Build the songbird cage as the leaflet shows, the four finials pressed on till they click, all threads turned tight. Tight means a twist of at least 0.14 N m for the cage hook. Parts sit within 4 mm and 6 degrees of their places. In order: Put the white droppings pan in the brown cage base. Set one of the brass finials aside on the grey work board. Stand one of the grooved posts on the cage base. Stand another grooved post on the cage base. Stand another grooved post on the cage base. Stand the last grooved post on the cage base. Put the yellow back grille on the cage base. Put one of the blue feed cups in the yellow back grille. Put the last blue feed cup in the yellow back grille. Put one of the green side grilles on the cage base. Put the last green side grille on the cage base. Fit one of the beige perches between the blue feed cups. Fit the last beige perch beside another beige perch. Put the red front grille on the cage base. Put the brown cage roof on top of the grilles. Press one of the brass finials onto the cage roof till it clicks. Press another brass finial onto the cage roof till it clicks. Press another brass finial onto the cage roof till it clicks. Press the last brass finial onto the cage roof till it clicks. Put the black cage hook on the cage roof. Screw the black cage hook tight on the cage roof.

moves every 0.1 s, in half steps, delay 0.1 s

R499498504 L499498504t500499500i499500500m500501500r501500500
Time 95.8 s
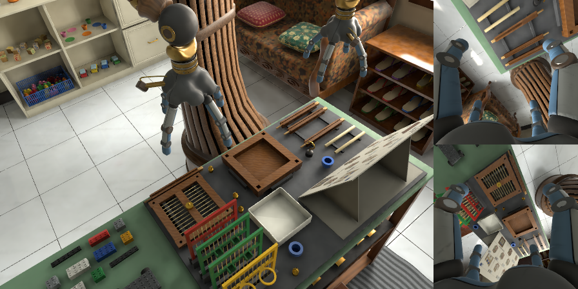C547 R475649408500600500562500578195t500390679i609500679m500609679r391500679e406519460 L597675507500600500438500422195t500610679i610500679m500390679r390500679e562616605

R499496504t500506500i494500500m500494500r506500500 L499486504t500494500i494500500m500506500r506500500
Rt500512500i489500500m500489500r511500500 L500466502t500488500i488500500m500512500r512500500
R499494504t500511500i489500500m500489500r511500500 L500442502t500489500i488500500m500512500r512500500
R499494504t500509500i489500500m500489500r511500500 L499420504t500491500i489500500m500511500r511500500
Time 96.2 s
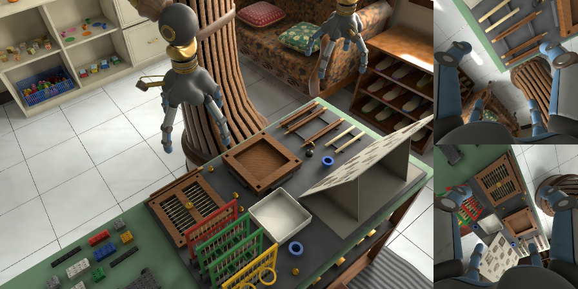C547 R475649408500600500562500578182t500399679i601500679m500601679r399500679e406519460 L597670507500600500438500422181t500601679i601500679m500399679r400500679e562616605

Rt500506500i490500500m500490500r510500500 L499420504t500494500i489500500m500511500r511500500
Rt500505500i496500500m500496500r504500500 L500438502t500495500i489500500m500511500r511500500
Rt500505500i496500500m500496500r504500500 L500464502t500495500i489500500m500511500r511500500
Rt500500501i491500501m500491501r509500501 L500484502t500493500i489500500m500511500r511500500
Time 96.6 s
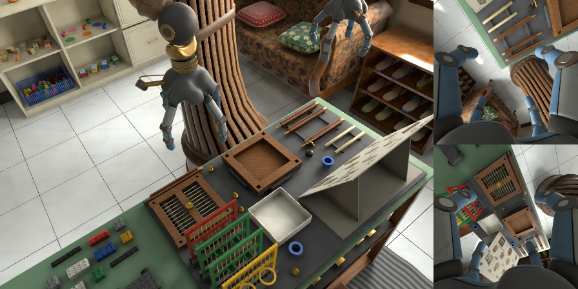C547 R475649408500600500562500578164t500408679i591500679m500591679r409500679e406518460 L597655507500600500438500422159t500592679i587500679m500413679r413500679e563615602

Rt500518501i466500499m500466499r534500499 Lt500492500i489500500m500511500r511500500
Rt500501499i500500499m500500499r500500499 Lt500491500i488500500m500512500r512500500
Rt500511499i490500500m500490500r510500500 Lt500491500i488500500m500512500r512500500
Rt500493498i518500499m500518499r482500499 Lt500491500i488500500m500512500r512500500
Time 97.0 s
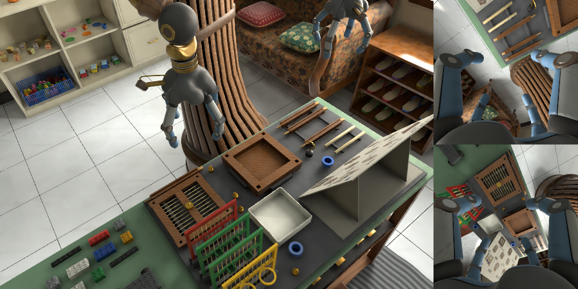C547 R475649408500600500562500578140t500416680i576500680m500576680r424500680e406518460 L597655507500600500438500422136t500582679i573500679m500427679r427500679e563614601

R499496504t500495499i511500499m500511499r489500499 Lt500491500i488500500m500512500r512500500
R499494506 L499498506t500491500i488500500m500512500r512500500
Lt500490500i488500500m500512500r512500500
L501498506t500488500i488500500m500512500r512500500
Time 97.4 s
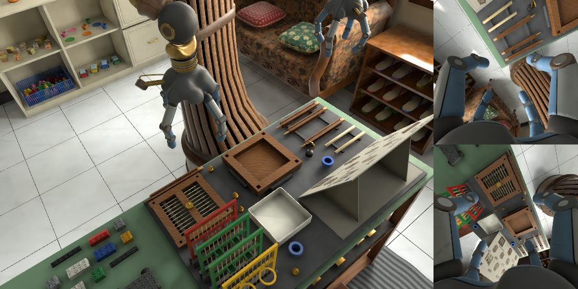C547 R475648408500600500562500578156t500412678i588500679m500588679r412500679e406518460 L596654507500600500438500422110t500570679i559500679m500441679r441500679e563614601

Lt500488500i487500500m500513500r513500500
Lt500488500i487500500m500513500r513500500
Lt500487500i487500500m500513500r513500500
Lt500487500i487500500m500513500r513500500 B501498499
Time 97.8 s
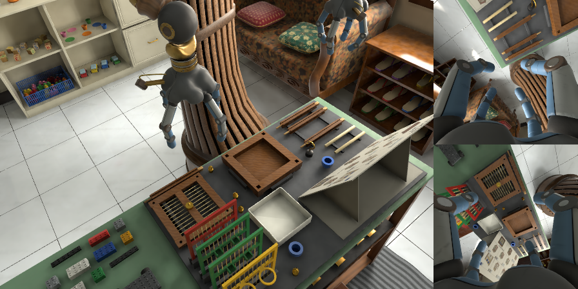C547 R475648408500600500562500578157t500411678i588500679m500588679r412500679e406518460 L597654507500600500438500422080t500555679i544500679m500456679r456500679e563615601

Lt500487500i494500500m500506500r506500500 B502493496
Lt500487500i494500500m500506500r506500500 B504487493
Lt500496499i497500499m500503499r503500499 B507480490
Lt500488494i479500491m500521491r521500491 B509473486
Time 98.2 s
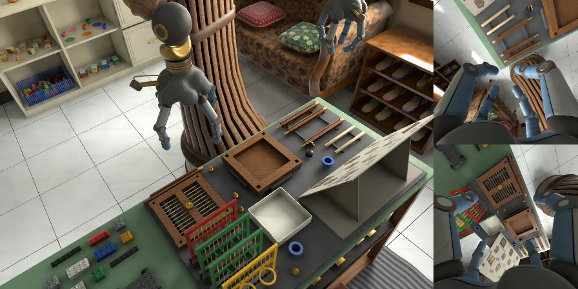C547 R471648406500600500564500577157t500411678i588500679m500588679r412500679e403518458 L594654502500600500436500423054t500539679i535500679m500465679r465500679e562614598

Lt500496500i499500500m500501500r501500500 B510467483
Lt500498501 B512463481
Lt500501503 B513459479
Lt500499501m500496501r496500501 B514456477
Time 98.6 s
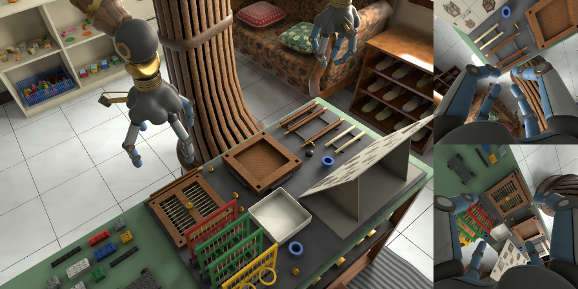C547 R454649391500600500568500574157t500411678i588500679m500588679r412500679e390519449 L582654481500600500432500426045t500534678i531500678m500469678r469500678e556614580

B514454475
B515452474
B515451475
B515452475
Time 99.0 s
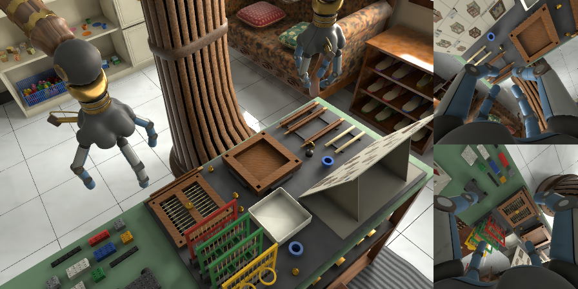C547 R429648375500600500573500568157t500411678i588500679m500588679r412500679e370518438 L563654455500600500427500432046t500533679i533500679m500467679r467500679e545615556

B515454475
B514456476
B513459479
B512463481
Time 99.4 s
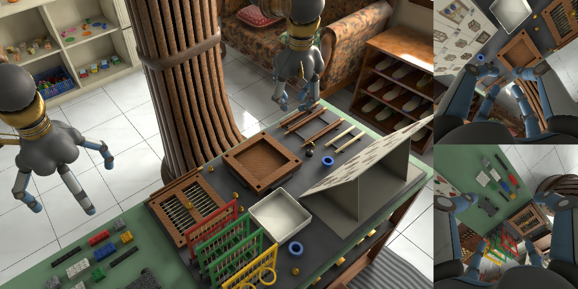C547 R403649360500600500578500562157t500411678i588500679m500588679r412500679e349518427 L543655430500600501422500438046t500533679i533500679m500467679r467500679e533615532

B510468483
B508474486
B507480489
B505486492
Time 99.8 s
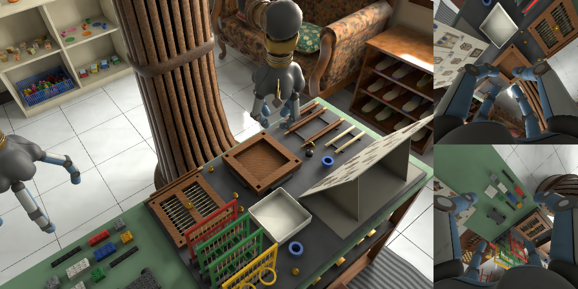C547 R385648352500600500581499558157t500411678i588500679m500588679r412500679e332518420 L528654414500600501419501442046t500533679i533500679m500467679r467500679e522615514

B502493496
hold
hold
hold
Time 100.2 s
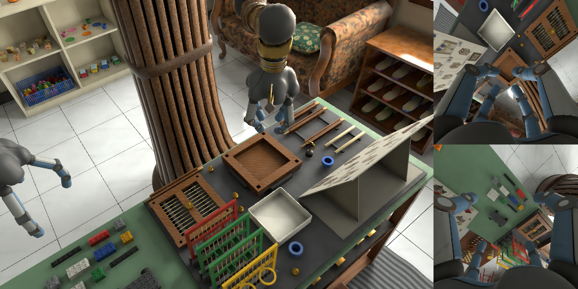C547 R382648351500600500582500558157t500411678i588500679m500588679r412500679e330518420 L526654412500600500418500442046t500533679i533500679m500467679r467500679e520615512

hold
hold
hold
hold
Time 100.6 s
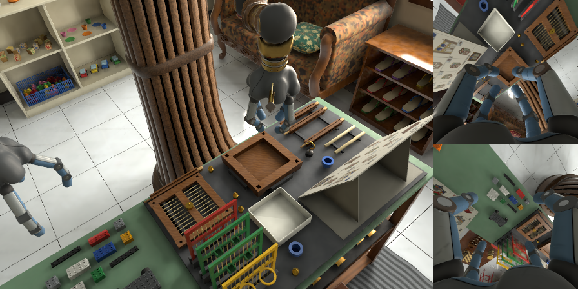C547 R382648351500600500582500558157t500411678i588500679m500588679r412500679e330518420 L526654412500600500418500442046t500533679i533500679m500467679r467500679e520614512

L502496502
L504494501498502502500
L502492498496506501500
R501496504 L501490494496508501500
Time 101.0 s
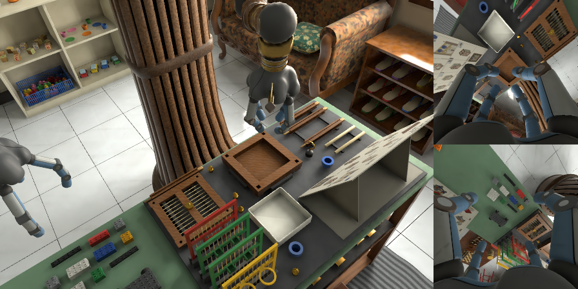C547 R382648351500600500582500558157t500411678i588500679m500588679r412500679e330518420 L526654411500600499418499443046t500533679i533500679m500467679r467500679e520614511

L500486490494508501500e510494490
L500484488494508501500e513494488
L501482486494510501500e511494488
L501480484492512500500e513494488
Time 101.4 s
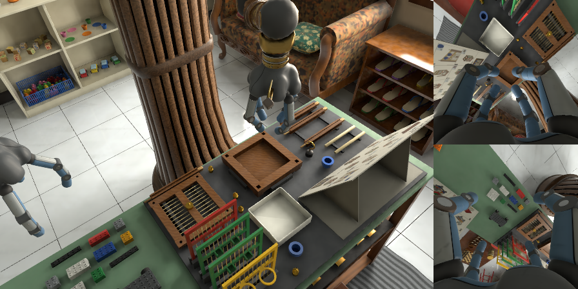C547 R382648351500600500582500558157t500411678i588500679m500588679r412500679e330518420 L526651408499600495414497449046t500533679i533500679m500467679r467500679e522614511

L502478482490514500500e515494489
L502476482490514500500e515492487
L500472480490516500500e517492487
L501472478487518501500e519492488
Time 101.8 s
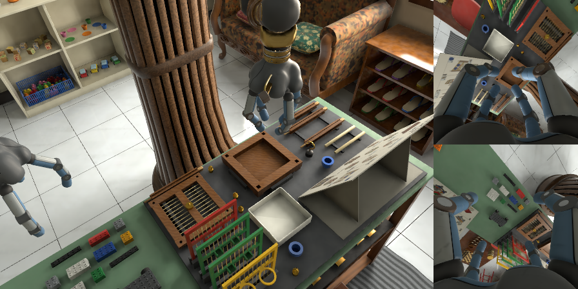C547 R382648351500600500582500558157t500411678i588500679m500588679r412500679e330518420 L526646403498599489409494459046t500533679i533500679m500467679r467500679e525613509

L500472480487520501500e521492488
L500470480488520500500e523490488
L501468478488522498500e525490487
L502466480486524497500e527490487
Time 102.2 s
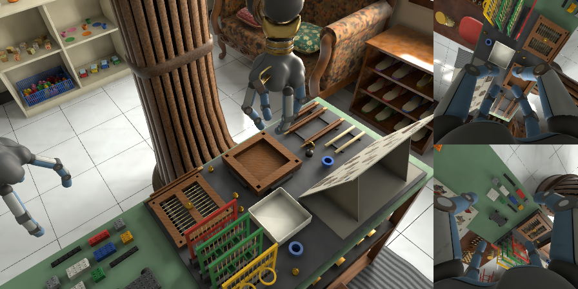C547 R382648351500600500582500558157t500411678i588500679m500588679r412500679e330518420 L526640397496598480404491474046t500533679i533500679m500467679r467500679e529612508

L502466482486524499500e528490492
L500466482486526499500e530490492
L501466484486526497500e533490490
L503466484487526495500e534488493
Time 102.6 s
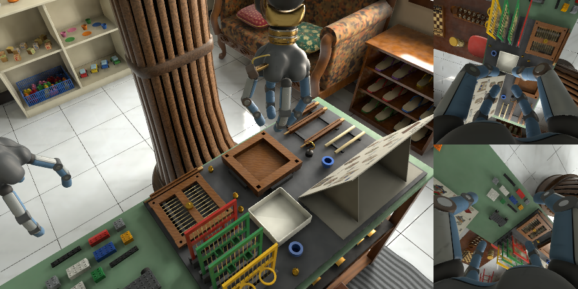C547 R382648351500600500582500558157t500411678i588500679m500588679r412500679e330518420 L526633392494596471401492494046t500533679i533500679m500467679r467500679e536610507

L505466487487528493500e536486493
L510466490487528493500e540486496
L516466491486528491500e544486497
L522464494486528489500e547484498
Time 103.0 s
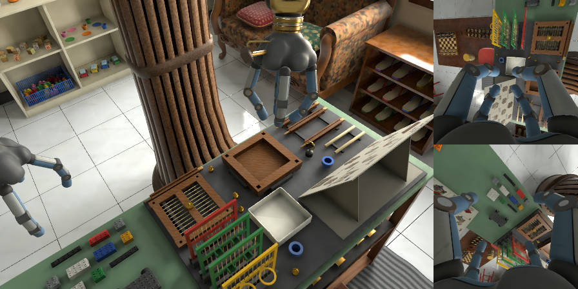C547 R382648351500600500582500558157t500411678i588500679m500588679r412500679e330518420 L528625388492593463401498516046t500533679i533500679m500467679r467500679e544608506

L527464497488526489500e549482498
L531466500490528488500e551480498
L532470503491528486500e553478501
L533474507491528484500e554478505
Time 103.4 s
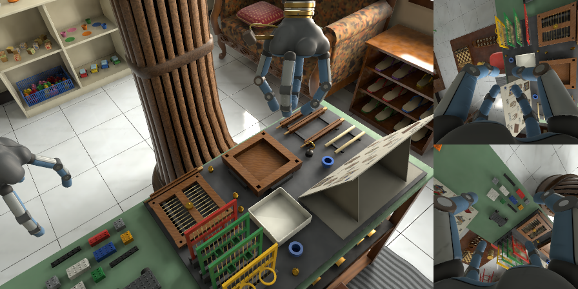C547 R382648351500600500582500558157t500411678i588500679m500588679r412500679e330518420 L534618386493590457408510537046t500533679i533500679m500467679r467500679e554605507

L532476511493528484500e555478509
L533482517493528484500e556478514
L534486521495528483500e556476518
L535492526497528483500e555476520
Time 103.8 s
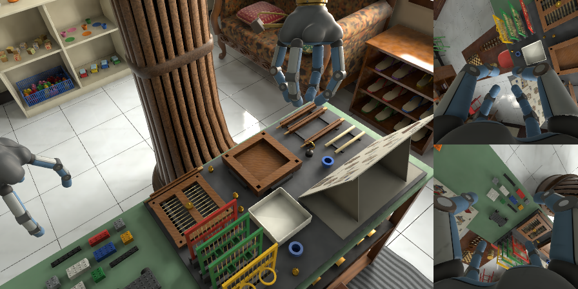C547 R382648351500600500582500558157t500411678i588500679m500588679r412500679e330518420 L541614388495588453420524555046t500533679i533500679m500467679r467500679e566601510

L537498528499528484500e556476524
L536504534499528484500e555476528
L537508538501526484500e555476532
L540512543503526484500e552474533
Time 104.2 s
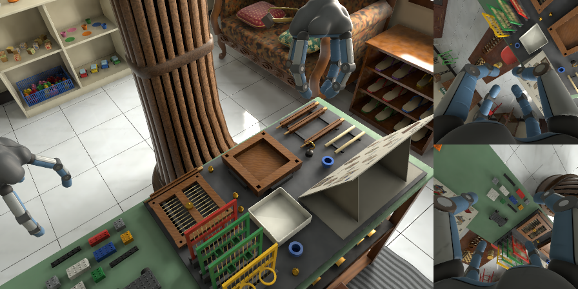C547 R382648351500600500582500558157t500411678i588500679m500588679r412500679e330518420 L549614394497588453437535570046t500533679i533500679m500467679r467500679e578596517

L544516546505526485500e550474537
L549518551507524485500e549472539
L552522554507520485500e548472543
L556524557507520485500e546472546
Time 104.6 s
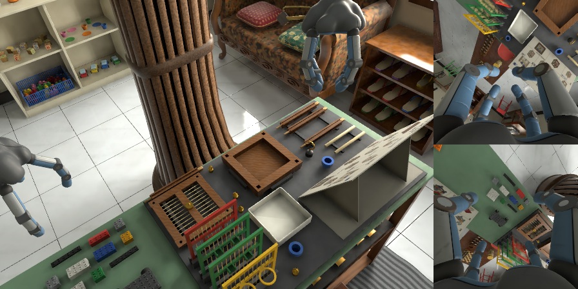C547 R382648351500600500582500558157t500411678i588500679m500588679r412500679e330518420 L559618404499590456456539581046t500533679i533500679m500467679r467500679e590591527

L557524561509520486500e543472548
L556526565511518488500e539472547
L554528566513516488500e537472549
L551530570512516490500e534470552
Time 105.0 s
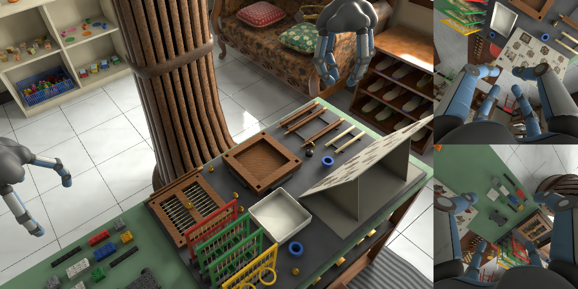C547 R382648351500600500582500558157t500411678i588500679m500588679r412500679e330518420 L572624418503592462473538589046t500533679i533500679m500467679r467500679e599586540

L548532573512516490500e530472553
L545532577514516493500e525474554
L543532578514516493500e524474554
L539532580513514495500e520474553
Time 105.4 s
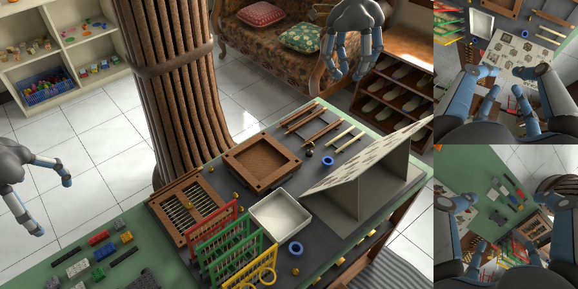C547 R382648351500600500582500558157t500411678i588500679m500588679r412500679e330518420 L582632434505595469487531594046t500533679i533500679m500467679r467500679e605581553

L534532581513512495500e518476553
L532530582513512497500e514476550
L528530581515512499500e510478549
L524528579515512499500e509478547
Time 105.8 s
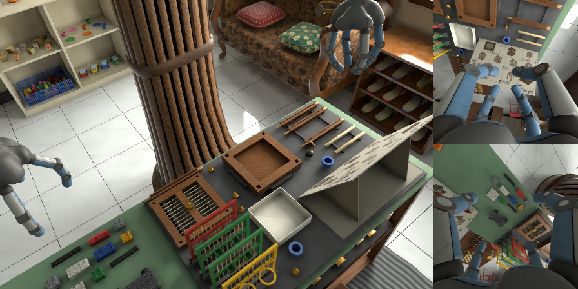C547 R382648351500600500582500558157t500411678i588500679m500588679r412500679e330518420 L589639452506597478498522597046t500533679i533500679m500467679r467500679e609575567

L521528578512510500500e507478546
L517526577512510500500
L515524575512510500500
L514522570512508502500
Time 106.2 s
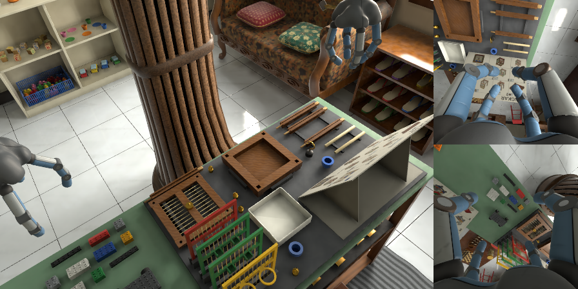C547 R382648351500600500582500558157t500411678i588500679m500588679r412500679e330518420 L594645468505599486507514599046t500533679i533500679m500467679r467500679e610571580

L510520568510506502500
L505520562510506502500
L504516558508506502500
L505514554507506504500
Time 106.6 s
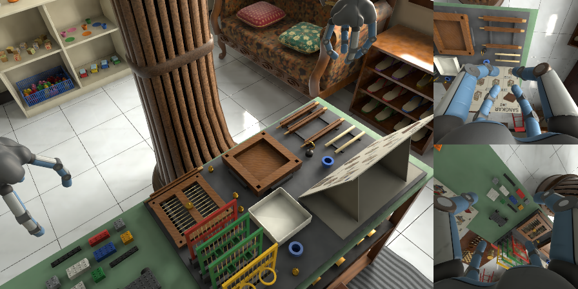C547 R382648351500600500582500558157t500411678i588500679m500588679r412500679e330518420 L596650484503600493512506599046t500533679i533500679m500467679r467500679e609567591

L502514549507504504500
L501512543505504503500e500484518
L500510539506504501500
L501506535506502501500
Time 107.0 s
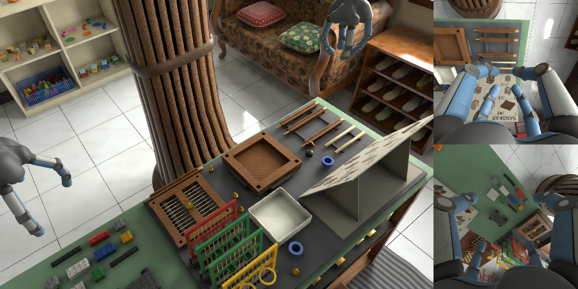C547 R382648351500600500582500558157t500411678i588500679m500588679r412500679e330518419 L596653494501600498516502599046t500533679i533500679m500467679r467500679e608564597

L500506529504502503500
L500504520
L499502514
L500500510502500500500
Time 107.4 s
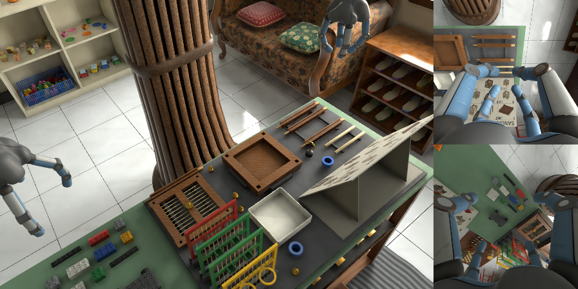C547 R382648351500600500582500558157t500411678i588500679m500588679r412500679e330518419 L596654498500600499517501599046t500533679i533500679m500467679r467500679e608563600

hold
hold
hold
R504498501
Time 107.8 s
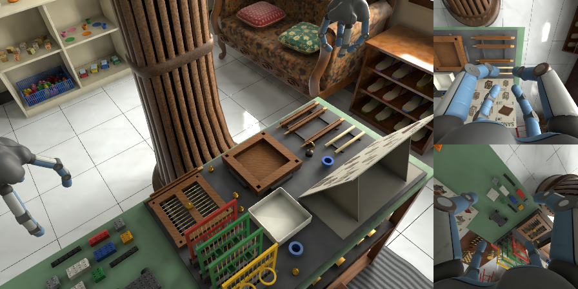C547 R382648351500600500582500558157t500411678i588500679m500588679r412500679e330518419 L596654498500600500517500599046t500533679i533500679m500467679r467500679e608563600

R513498499
R526496493498500500500
R539496488498498500500e516518483
R553496482496498499500e521524478
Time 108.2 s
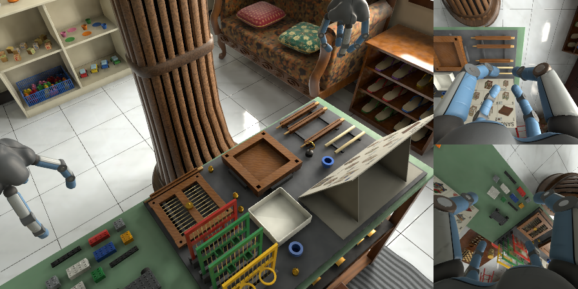C547 R386648349500600500582500558157t500411678i588500679m500588679r412500679e331519418 L596654498500600500517500599046t500533679i533500679m500467679r467500679e608563600

R564494479496498499500e526530475
R574494477496498497500e530532472
R587492473495498497500e538536467
R597490473495500497500e542540466
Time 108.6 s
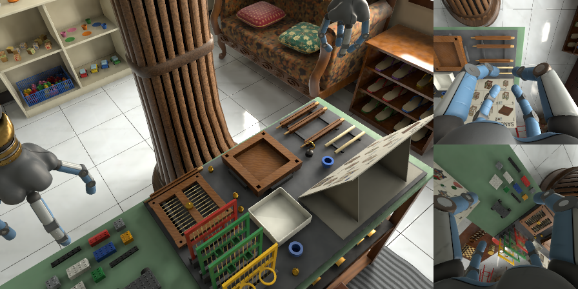C547 R401647343502600497581500559157t500411678i588500679m500588679r412500679e336525413 L596654498500600500517500599046t500533679i533500679m500467679r467500679e608563600

R605490475495500497500e549540463
R615488477493500496500e552544464
R623486481493502494500e559548463
R628484484493502494500e567552463
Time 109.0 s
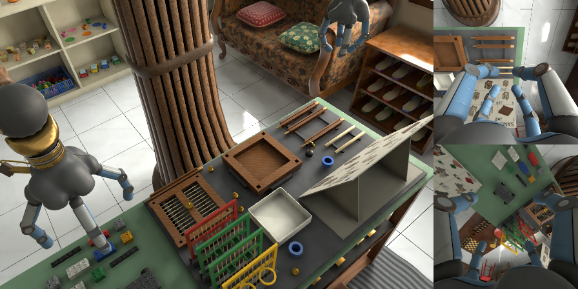C547 R426645337505600493581500559157t500411678i588500679m500588679r412500679e347534405 L596654498500600500517500599046t500533679i533500679m500467679r467500679e608563600

R631482488493504494500e572556466
R634482495493506494500e578560469
R635482501493508492500e579558474
R633482507493508492500e582558478
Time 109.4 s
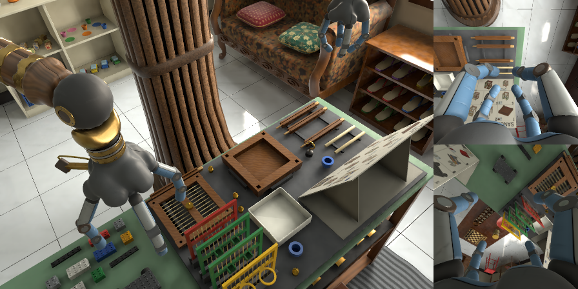C547 R456642334508599489583499556157t500411678i588500679m500588679r412500679e362546398 L596654498500600500517500599046t500533679i533500679m500467679r467500679e608563600

R630484513495510493500e587560483
R627486520498512491500e590562488
R621486525498514491500e591562496
R614488532499516494500e591560503
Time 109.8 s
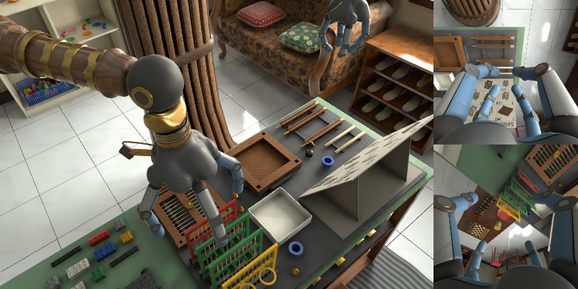C547 R485638337512598486588496548157t500411678i588500679m500588679r412500679e380559394 L596655499500600500517500599046t500533679i533500679m500467679r467500679e608563600

R606492538501518494500e591558507
R599496543501518494500e589558514
R589500545501518494500e586556520
R580504549503520496500e581554525
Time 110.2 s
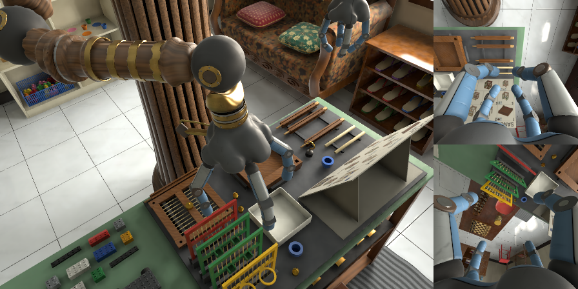C547 R509637345514598486593491535157t500411678i588500679m500588679r412500679e400572395 L596654499500600500517500599046t500533679i533500679m500467679r467500679e608563600

R569510553505522497500e580552529 L498500502
R560514555506522499500e573548534
R552516556506520499500e568544535
R543520556508520502500e564542538
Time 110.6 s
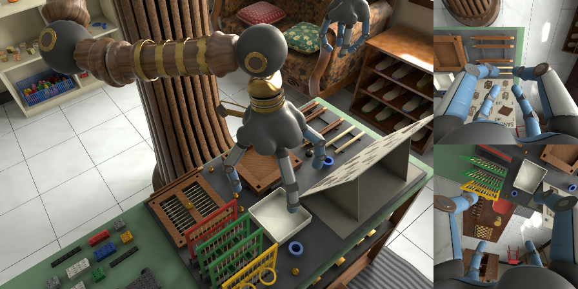C547 R524640356513598489598489519157t500411678i588500679m500588679r412500679e416583402 L596655499500600500517500599046t500533679i533500679m500467679r467500679e608563600

R533522556507520504500e557538539
R525524554507520504500e551534539
R520524553507518506500e545530538
R514526550507516506500e539528537
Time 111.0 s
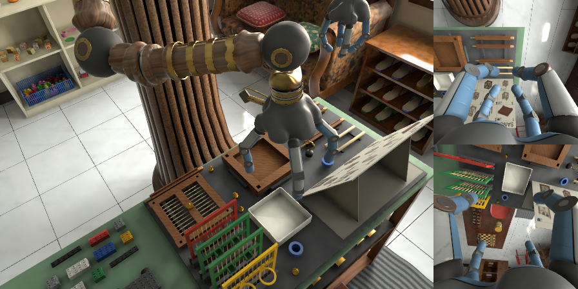C547 R532645369509599493600491502157t500411678i588500679m500588679r412500679e428592411 L596655499500600500517500599046t500533679i533500679m500467679r467500679e608563600

R509524547505516505500e533524536
R506522542505514505500e528520530
R502520539505512505500e525516526
R499518535505510505500e522514523
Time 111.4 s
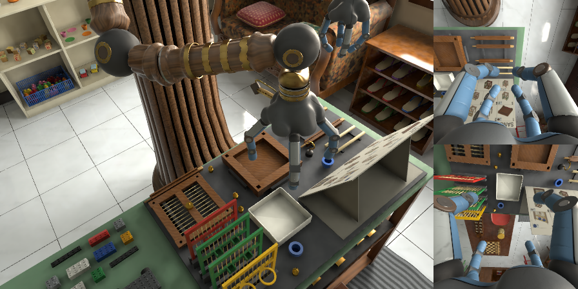C547 R534651379504600497599496490157t500411678i588500679m500588679r412500679e435599419 L596655499500600500517500599046t500533679i533500679m500467679r467500679e608563600

R498516528503508505500e519510518
R497514524503506505500e515508515
R497508516502506502500e512504509
R496504509e509500504
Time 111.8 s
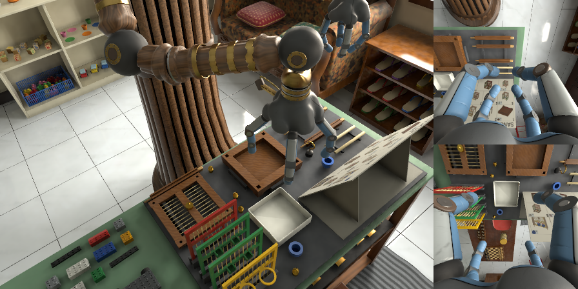C547 R534654385500600500599500484157t500411678i588500679m500588679r412500679e438602424 L596655499500600500517500599046t500533679i533500679m500467679r467500679e608563600

hold
R496498501500500500500
hold
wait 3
R494500499
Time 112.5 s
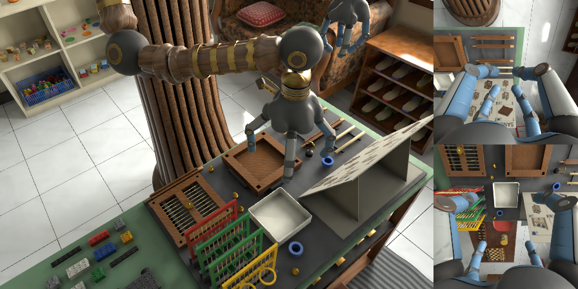C547 R534654385500600500599500483157t500411678i588500679m500588679r412500679e439602425 L596655499500600500517500599046t500533679i533500679m500467679r467500679e607563600

hold
hold
hold
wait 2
Re506502493 Le503506496
